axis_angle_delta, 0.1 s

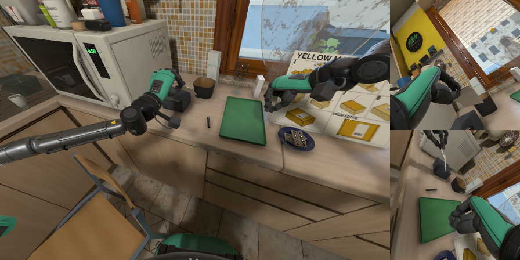R 501 -195 163, 19 -2 -98, 75 65 14, 0, tips 16 42 124, 24 51 125, 6 50 125, -10 41 60, -22 40 54. L 565 114 200, 84 -27 -46, -44 13 -89, 0, tips 15 -41 124, 24 -50 126, 6 -54 125, -10 -42 56, -22 -42 51. Base. Head 6 40. Camera 128 13 420, 69 8 -72, 11 -99 -1

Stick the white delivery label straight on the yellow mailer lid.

right position: 0.1 -0.3 -0.1; rotation: 0.99 0.13 0.01 0.2; thumb: 0.0 0.2 -0.1; index: 0.0 -0.2 -0.1; middle: 0.0 -0.1 0.0; ring: 0.0 0.0 0.0; little: 0.0 0.0 0.0
left position: 0.1 -0.3 0.0; rotation: 0.99 0.16 0.00 0.2; thumb: 0.2 -1.1 -0.4; index: -0.2 0.6 -0.3; middle: 0.0 0.4 -0.2; ring: 0.0 0.0 0.0; little: 0.0 0.0 0.0
base: 0.2 -2.0 -1.8
